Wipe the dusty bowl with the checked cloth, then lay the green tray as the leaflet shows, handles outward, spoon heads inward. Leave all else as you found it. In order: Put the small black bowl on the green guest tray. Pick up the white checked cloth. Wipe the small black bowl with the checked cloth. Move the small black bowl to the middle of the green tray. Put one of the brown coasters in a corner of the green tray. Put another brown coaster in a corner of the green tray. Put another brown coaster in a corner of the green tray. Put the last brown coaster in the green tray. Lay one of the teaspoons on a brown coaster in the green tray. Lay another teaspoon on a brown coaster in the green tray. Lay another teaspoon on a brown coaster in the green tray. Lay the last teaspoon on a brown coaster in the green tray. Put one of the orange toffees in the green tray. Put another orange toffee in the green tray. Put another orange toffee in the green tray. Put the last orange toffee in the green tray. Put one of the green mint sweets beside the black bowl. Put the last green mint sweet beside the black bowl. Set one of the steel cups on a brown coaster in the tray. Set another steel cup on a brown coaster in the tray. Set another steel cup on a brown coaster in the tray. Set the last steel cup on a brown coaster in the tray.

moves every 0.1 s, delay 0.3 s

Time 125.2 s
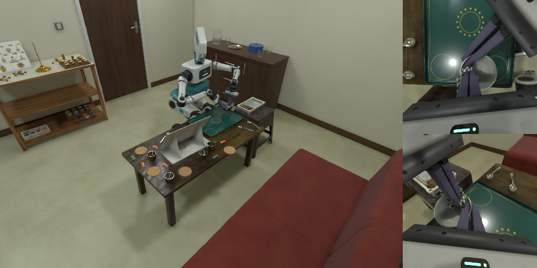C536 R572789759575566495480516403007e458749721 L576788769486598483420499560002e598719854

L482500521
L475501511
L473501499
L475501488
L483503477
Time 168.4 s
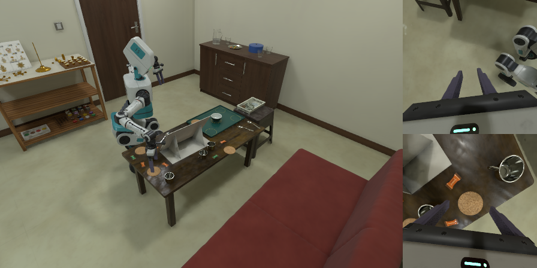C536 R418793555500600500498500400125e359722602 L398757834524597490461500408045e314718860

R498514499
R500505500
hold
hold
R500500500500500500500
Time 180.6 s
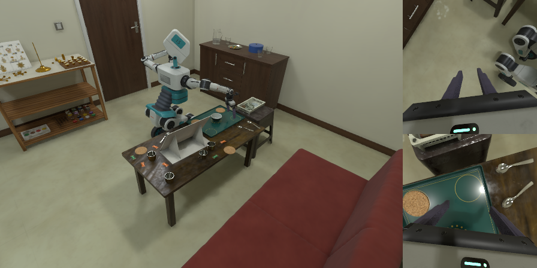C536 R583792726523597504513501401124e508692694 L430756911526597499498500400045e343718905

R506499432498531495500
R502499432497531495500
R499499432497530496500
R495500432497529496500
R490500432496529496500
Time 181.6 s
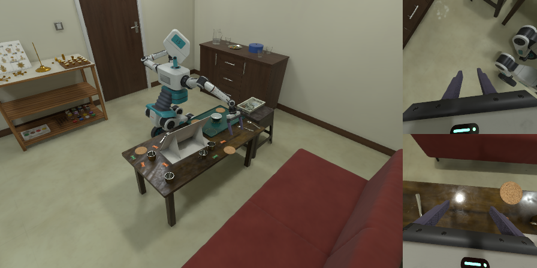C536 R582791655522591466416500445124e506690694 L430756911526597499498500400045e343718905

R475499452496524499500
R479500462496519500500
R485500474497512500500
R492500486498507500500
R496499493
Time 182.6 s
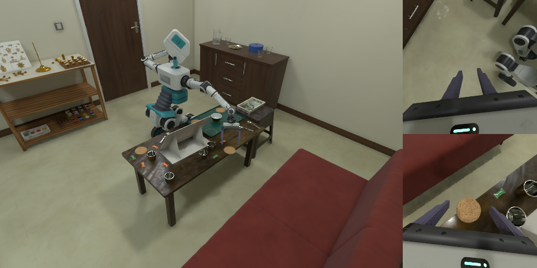C536 R564791618499587450400500502124e512699693 L430756911526597499498500400045e343718905

R499501499500501500500
hold
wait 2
R500518497
R500536495
R501538497
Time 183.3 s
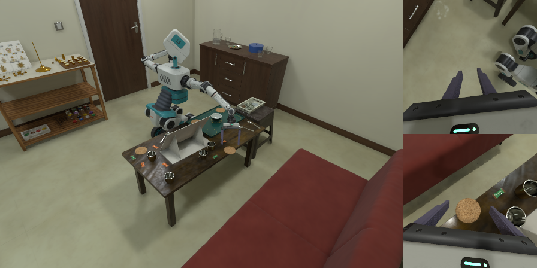C536 R564792617499587450400500503124e512699693 L430757911526597499498500400045e343718905

R500526499
R500514499
hold
hold
R500500500500499500500
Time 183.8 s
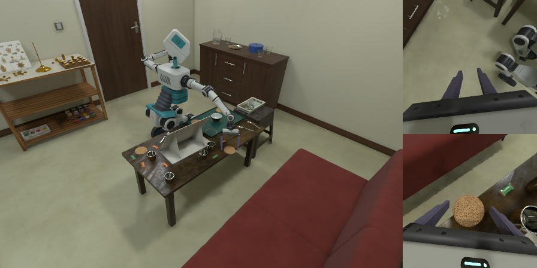C536 R564807616499587450400500503124e517710693 L430756911526597499498500400045e343718905

R500500501500499500460
R500500500500500500460
R500500500500500500460
R500500500
R500499500500500500460
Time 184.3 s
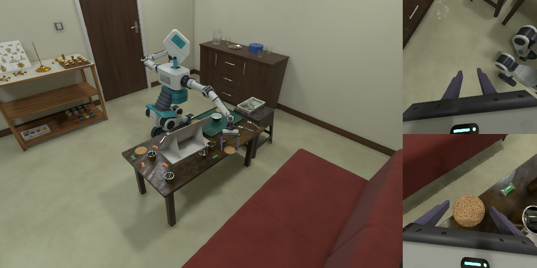C536 R564807616499587450400500502124e517709693 L430756911526597499498500400045e343718905

R500500500500500500490
R500500500500500500490
R500500500500500500490
hold
R500500500
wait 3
R504487505
R509475512500498500500
R517473523500492501500
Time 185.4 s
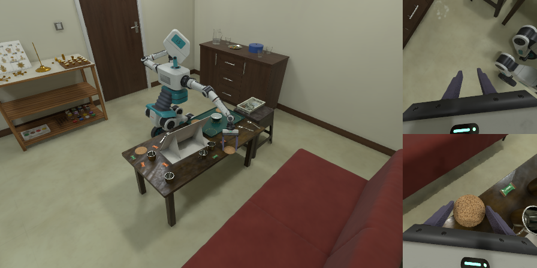C536 R564806617499587450400500502098e517709693 L430756911526597499498500400045e343718905

R528479535500484500500
R533484545500480500500
R535487552501480500500
R534491555501480500500
R530493557500480500500
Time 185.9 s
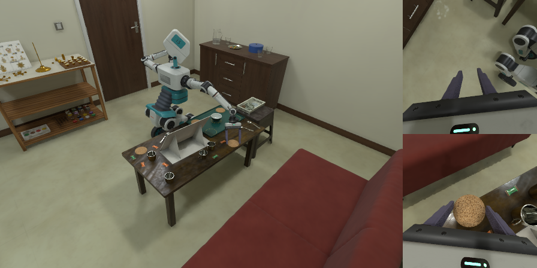C536 R578794634511586451403500477098e513697694 L430756911526597499498500400045e343718905

R527494559500479499500
R525496560501479500500
R521497561501479500500
R518499563501479500500
R514500564501479500500
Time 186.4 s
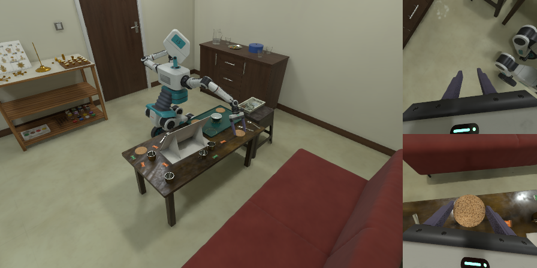C536 R593790663527586458417500445098e512690697 L430756911526597499498500400045e343718905

R510502564501479500500
R506503565500478500500
R503504566500478500500
R499506565501478500500
R495508564501478500500
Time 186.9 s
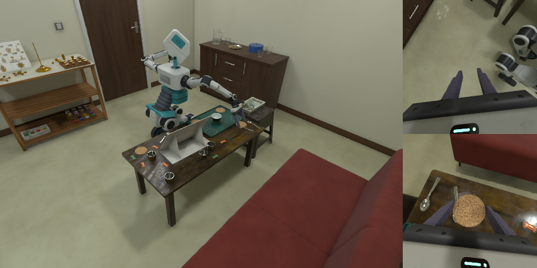C536 R601791703543586474449499414098e514689698 L430756911526597499498500400045e343718905

R491510563501478500500
R488513560501479500500
R488518550500482500500
R490522537500486500500
R494522521
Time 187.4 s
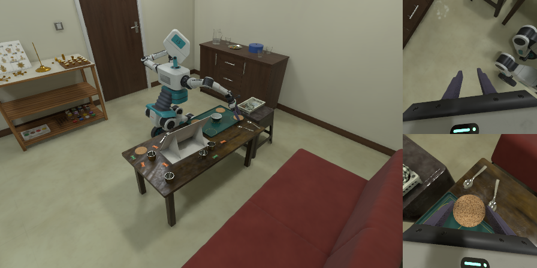C536 R597795734549587492485500401098e518693699 L430756911526597499498500400045e343718905

R497519509501498500500
R499512503
R499504500500500500510
hold
hold
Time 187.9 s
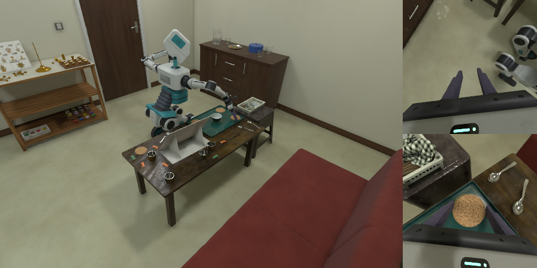C536 R595806745550587499498500400098e523701700 L430756911526597499498500400045e343718905

hold
hold
hold
hold
hold
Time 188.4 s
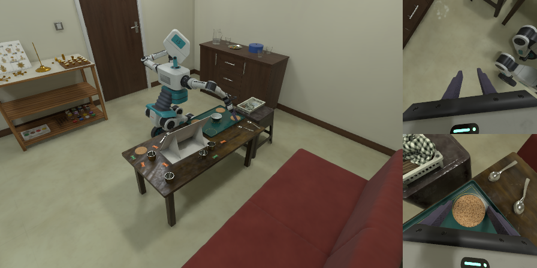C536 R594805745550587499497500400108e523701700 L430756911526597499498500400045e343718905

Re499502499
R501500500e497508495
Re495513492
R500500500e496513494
Re495512493
Re496512495
Re496511495
Re496511495
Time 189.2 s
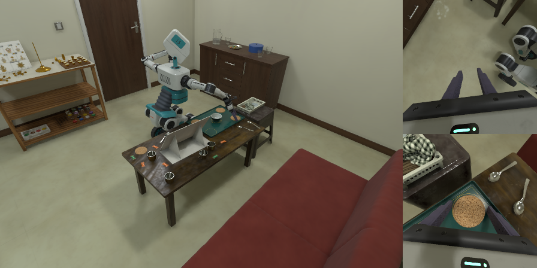C536 R595805745550587499498500400108e521706697 L430756911526597499498500400045e343718905

Re495511494
Re497511497
Re496511496
Re496512496
Re496511496
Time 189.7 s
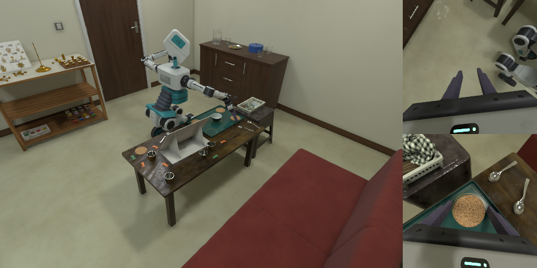C536 R595805745550586499498500400108e519712694 L430757911526597499498500400045e343719905

Re496512497
Re496513496
hold
hold
hold
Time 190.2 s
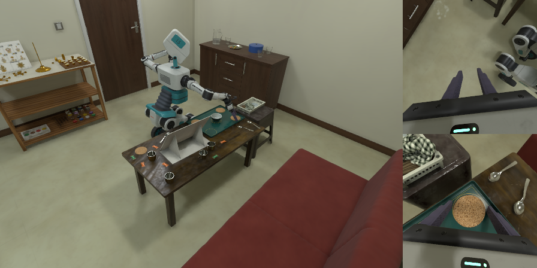C536 R595806745550587499497500400108e516719692 L430757911526597499498500400045e343719905

hold
R496488506500499501500
R490478514500497501516
R479479527500488504500
R469486539499479507500
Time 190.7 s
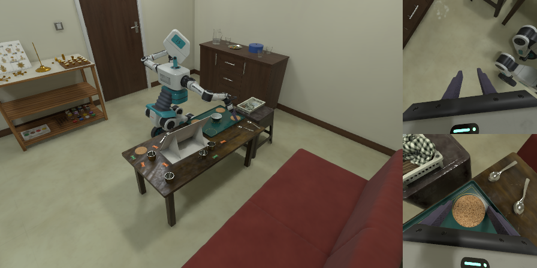C536 R594805745550587499498500400108e516720692 L430756911526597499498500400045e343719905

R462491548498475509500e509503504
R459494552498475509500
R458494553497475508500
R457495553496474508500
R457495552495474508500
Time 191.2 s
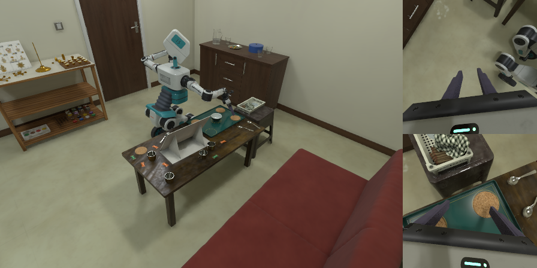C536 R577796768537592513534500406124e519720694 L430756911526597499498500400045e343718905

R457494551495475508500
R458494551494475507500
R458494550494475506500
R458494550494475505500e536500560
R459494549493475505500e532495567
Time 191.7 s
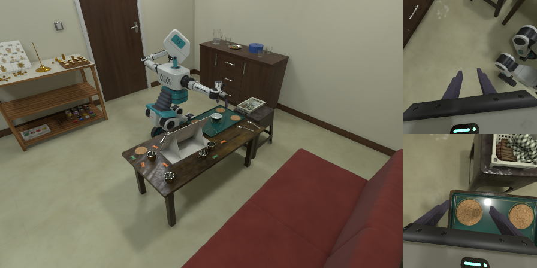C536 R554792797515597516575499434124e539722711 L430756911526597499498500400045e343718905

R460494548492475504500
R462494545493476503500
R467495539494480502500
R474496531495484501500
R483497521497489501500
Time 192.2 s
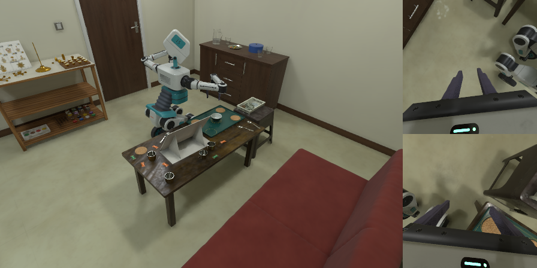C536 R532789824502600506597500476124e554721749 L430756911526597499498500400045e343719905

R490498512499494501500
R496499506500497500500
R499500502
hold
hold
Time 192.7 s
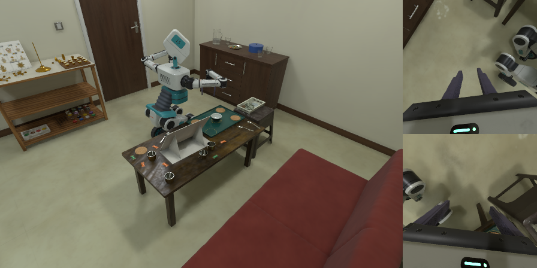C536 R523787834500600500600500494124e555720766 L430756911526597499498500400045e343719905

B499500498
B499500493
B500500485
B500500476
L501500500 B500500468
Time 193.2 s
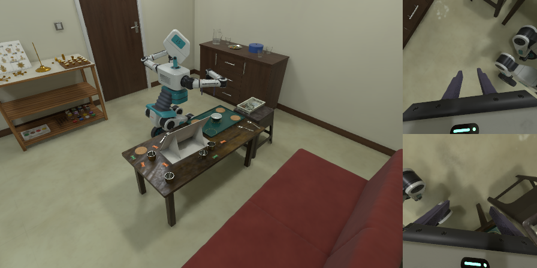C536 R523788834500600500600500494124e554720765 L431756911526597499498500400045e344719906

B500500461
B500500454
R500500499 B500500448
B500500442
B500500436
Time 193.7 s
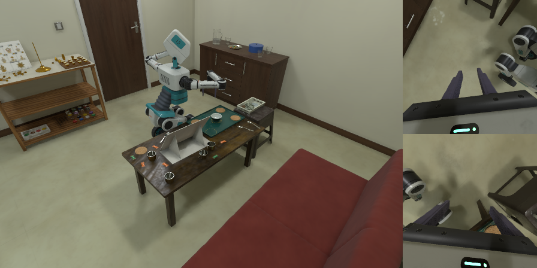C536 R527788822500600500598500482124e549720748 L445757910526597496486500401045e360719916

L501500500 B500500431
B500500427
B499500424
B499500422
B500500421
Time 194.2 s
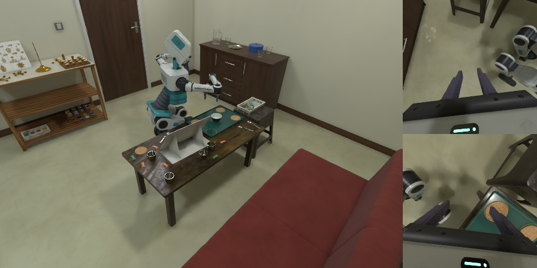C536 R531788797500600500591500459124e534720719 L472757902524597490462500407045e393718929

B500500420
B500500419
B500500420
B500500422
B499500424
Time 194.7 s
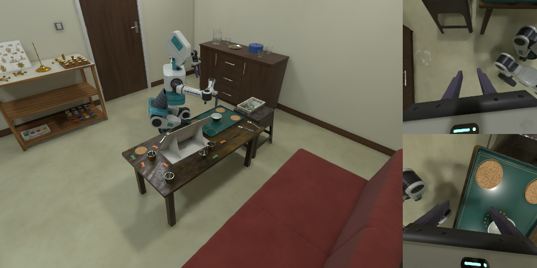C536 R526788762500600500572500431124e506720689 L505757881519597483434500425045e435718932

B499500427
B500500431
B500500436
B500500441
B500500447
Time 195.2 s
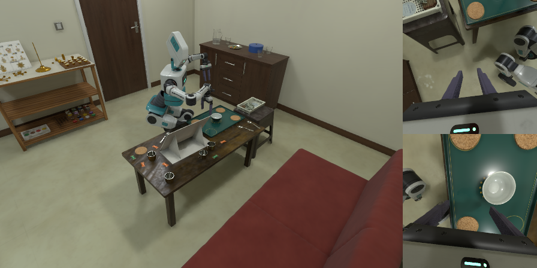C536 R513788735500600500550500413124e472720671 L527757854513597478415500447045e474718924

B500500454
B500500461
L499500501 B500500469
B500500476
B500500484
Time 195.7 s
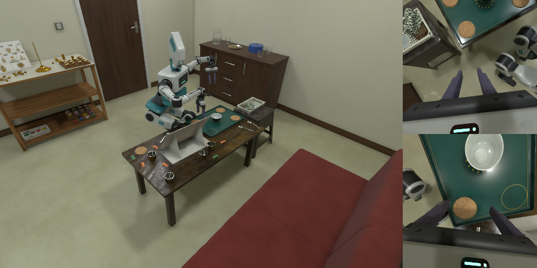C536 R500788720500600500533500406124e447720664 L536757835509597476407500463045e498718912

R501500501 B500500492
hold
hold
hold
R497500497500501500500
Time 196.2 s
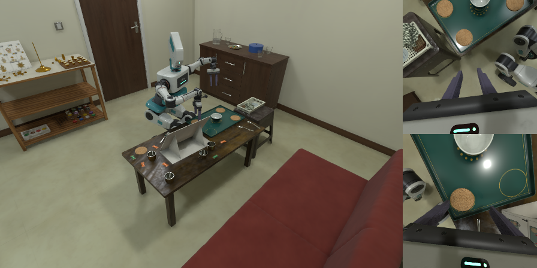C536 R496788715500600500527500404124e441720664 L538757828508597475405500470045e504719908

R480501481500508500500
R461502464500516500500
R453502456500519500500
R452502456500519500500
R452502456500519501500
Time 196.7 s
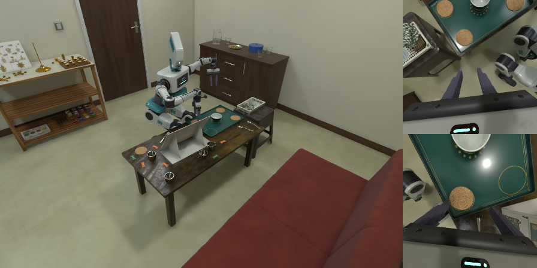C536 R489788710500600500518500402124e429721659 L538757828508597475405500470045e504719909

R453502455500519501500
R453503455500519501500
R452503455500520501500
R452502456499520501500
R452502456499519501500
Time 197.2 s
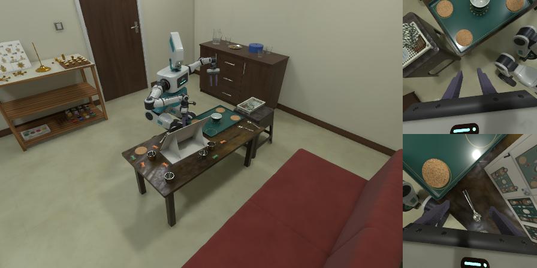C536 R460789683501600501478501403124e388721660 L538757828508596475405500470045e504719909

R453502455500519501500e454501528 Le500500500
R453502456500519501500e461503528
R453502456499519500500e468501526
R452502455499519501500e475499523
R452502455499519501500e482500517
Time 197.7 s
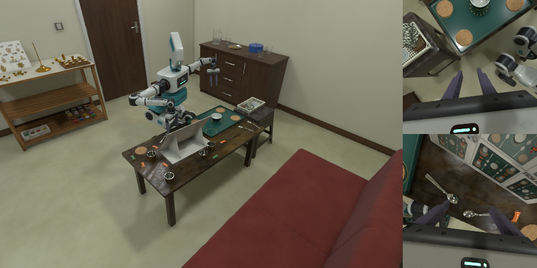C536 R436790661501600501447501416124e359721675 L538757828508597475405500470045e504719909

R453502456499519501500e487500513
R453502456499519501500e492500509
R453502455500519501500e496500504
R454502456500519500500
R457502458499518501500
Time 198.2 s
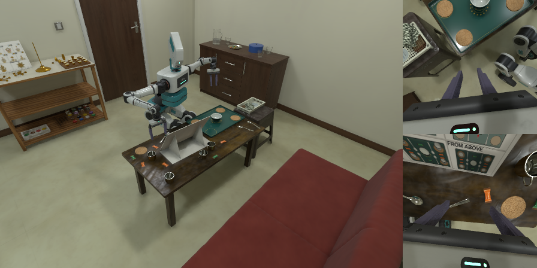C536 R406792635500600500417501443124e350721685 L538756828508597475405500470045e504719909

R463502464499515501500
R471502471499512501500
R481501480499509501500
R489500488499505501500
R496500494
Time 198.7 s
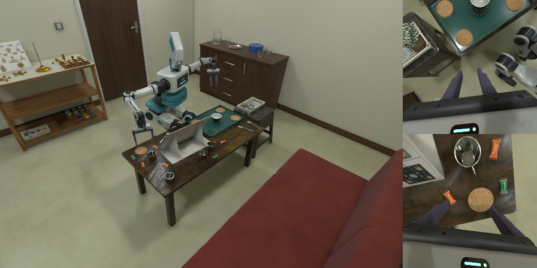C536 R385792616501600501405501470124e352720682 L538757828508597475405500470045e504719909

hold
hold
hold
R500500500
hold
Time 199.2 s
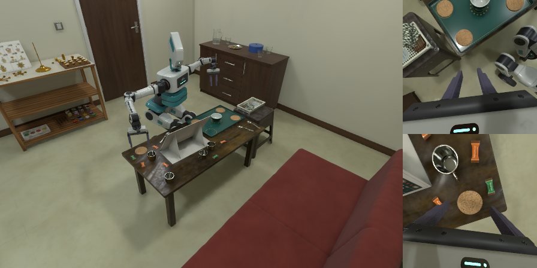C536 R380793611500600500403500476124e353720681 L538757828508597475405500470045e504719909

R501500500
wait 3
R499519502500501500500e498505501
R498536504e498507502 Le501501499
R498536504
R499527502
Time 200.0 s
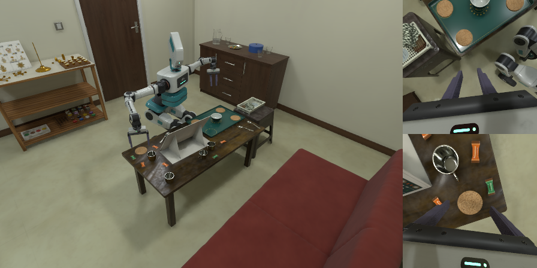C536 R380794611500600500403500476124e353721681 L538757828508597475405500470045e504719908

R500515501
hold
hold
hold
R500500500500500500460
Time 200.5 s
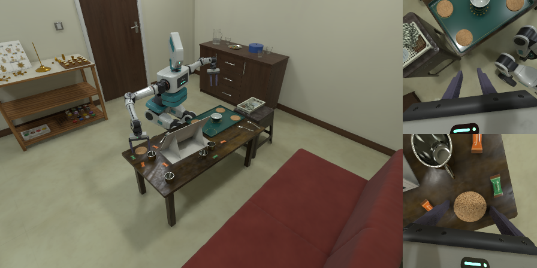C536 R380808613500600500403500477124e353722681 L538757828508597475405500470045e504719908

R500500500500500500460
R500500500500500500460
R500500500500500500460
R500500500500500500460
R500500500500500500490
R500500500500500500490
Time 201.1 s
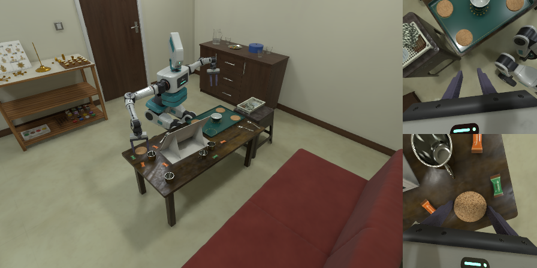C536 R380808613500600500403500477098e353722681 L538757828508597475405500470045e504719908

R500500500500500500490
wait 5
R501483500
R504466501
R513462507500498500500
R525466513500495500500
R539472520500493500500
R551479526501492500500e504502494
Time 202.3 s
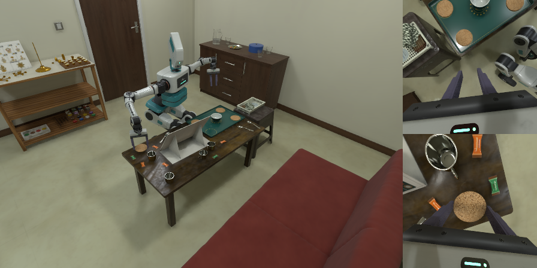C536 R384795615500600499403500475098e352721682 L538757828508597475405500470045e504719908

R556483529501492500500
R557484529501491500500
R557485531501491500500
R557487532501491499500
R555491535501488499500
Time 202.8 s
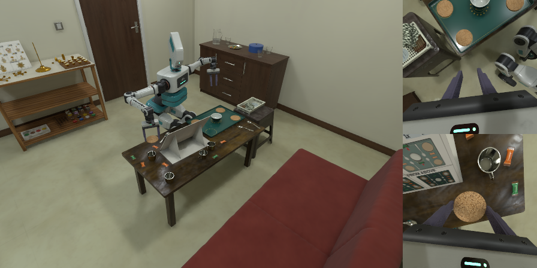C536 R410784627499600499408499461098e355720679 L538757828508597475405500470045e504719908

R553496539501486499500
R550501543501485500500
R548504545501484500500
R547506546501483499500
R547506545501483499500
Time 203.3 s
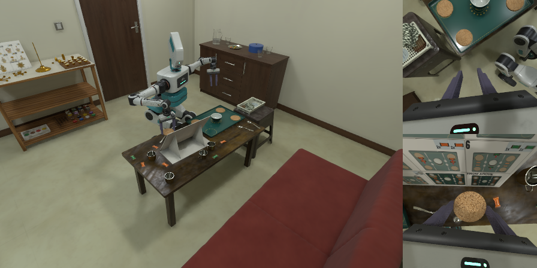C536 R440781647499600499419499441098e368720669 L538757828508597475405500470045e504719908

R549504543500484499500
R552501541500485499500e556499485 Le500500500
R554499538501486500500
R555497535501486500500
R555498536500486499500
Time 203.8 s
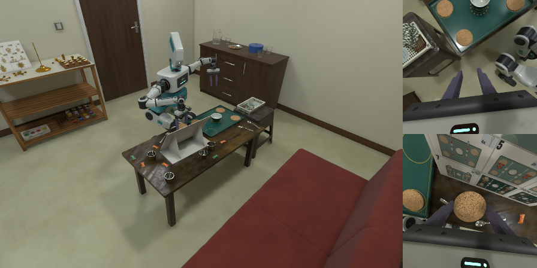C536 R467783672500600499442499419098e394721658 L538756828508597475405500470045e504719908

R555498535500486498500
R556500530500486499500e560499512
R556504521500485499500e555499516
R556511504500484499500e547502518
R554518488500483499500e538505518
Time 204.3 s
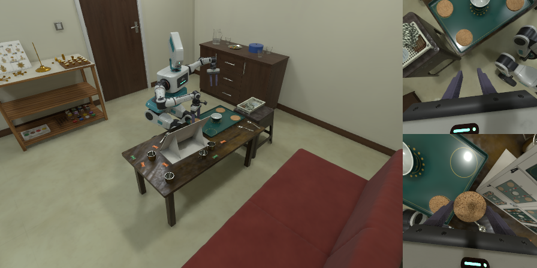C536 R501782691499600500468499405098e430721660 L538756828508597475405500470045e504718909

R548524480500484498500
R539529479500486498500
R525534484499491499500
R512535490499497499500
R504531494
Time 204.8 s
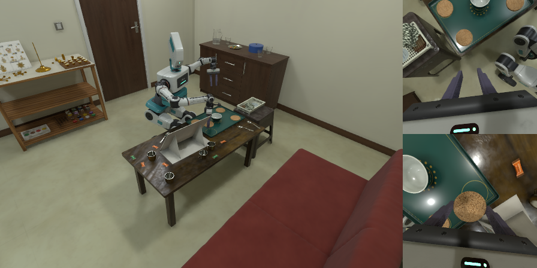C536 R527794685499600501496501400098e452724670 L538756828508597475405500470045e504719908

R501525497
R500514498
R500504498500500499510
R499500499500500500509
hold
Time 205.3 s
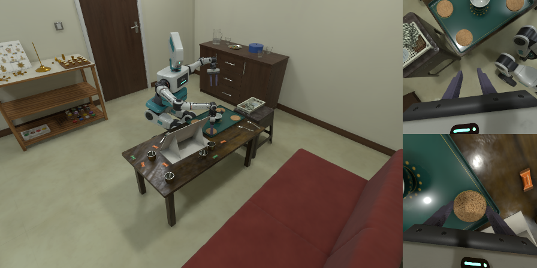C536 R529807683500600500498500400098e455731672 L538757828508597475405500470045e504719908

R500500500500500500500
hold
hold
hold
hold
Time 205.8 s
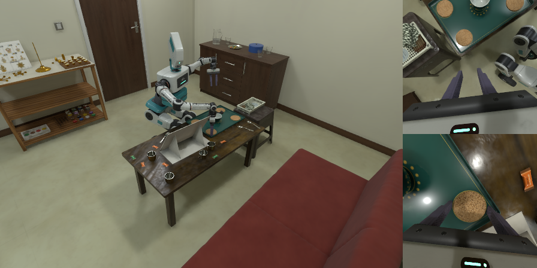C536 R528807683500600500498500400107e455731672 L538757828508597475405500470045e504719908

R499484500
R497469502500501500500e498483496
R491464508500506500500
R481469513500513500460
R470477518500523500460
R460485519500530501460
R452491509501527501500
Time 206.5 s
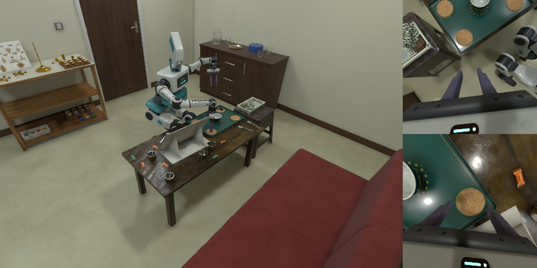C536 R525795686500600500491500400107e451725669 L538757828508597475405500470045e504719909

R447493495501521501460e455495480
R445495484501519501460
R444495478501519501467
R442495476501518501500
R441495478501518501500
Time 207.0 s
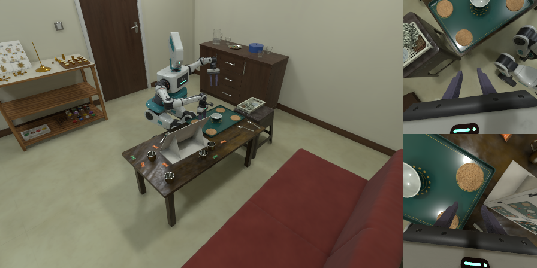C536 R498787688501600499444500417067e428722659 L538757828508597475405500470045e504719908

R443496479501520501500
R445498478501522501500
R452501478500527501500
R460504480500532501500
R467507482501535501500
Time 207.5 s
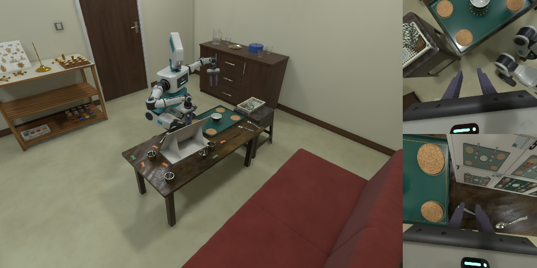C536 R467785676501600500417501444034e393722659 L538757828508597475405500470045e504719908

R469508483501535501500
R465508480500530501500
R460508477499524501500
R456508474500521501500
R454507473500518500500e463497527
